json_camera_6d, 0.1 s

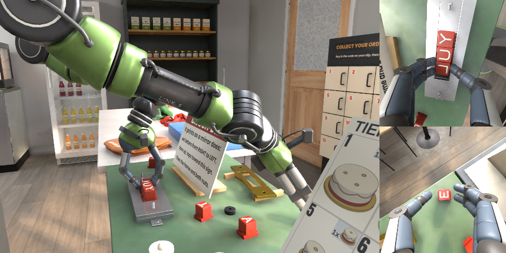R 241 147 573, 61 79 5, -21 21 -96, 41, tips 0 -30 145, 12 29 147, -12 29 147. L -113 139 717, 17 98 10, -94 19 -29, 23, tips 0 21 145, 12 -19 146, -12 -20 146. Base. Camera 328, -2 -98 -21
{"right": {"position": [0.241, 0.147, 0.573], "rotation": [0.768, -0.570, -0.292, -0.206, 0.212, -0.955], "gripper": 0.041, "thumb": [0.000, -0.030, 0.145], "index": [0.012, 0.029, 0.147], "middle": [-0.012, 0.029, 0.147]}, "left": {"position": [-0.113, 0.139, 0.717], "rotation": [0.299, 0.049, -0.953, -0.939, 0.190, -0.285], "gripper": 0.023, "thumb": [0.000, 0.021, 0.145], "index": [0.012, -0.019, 0.146], "middle": [-0.012, -0.020, 0.146]}, "base": [0.000, 0.000, 0.000]}

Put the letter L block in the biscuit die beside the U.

{"right": {"position": [0.241, 0.147, 0.573], "rotation": [0.768, -0.570, -0.292, -0.206, 0.212, -0.955], "gripper": 0.041, "thumb": [0.000, -0.030, 0.145], "index": [0.012, 0.029, 0.147], "middle": [-0.012, 0.029, 0.147]}, "left": {"position": [-0.113, 0.139, 0.717], "rotation": [0.299, 0.049, -0.953, -0.939, 0.190, -0.285], "gripper": 0.029, "thumb": [0.000, 0.024, 0.145], "index": [0.012, -0.023, 0.146], "middle": [-0.012, -0.024, 0.146]}, "base": [0.000, 0.000, 0.000]}
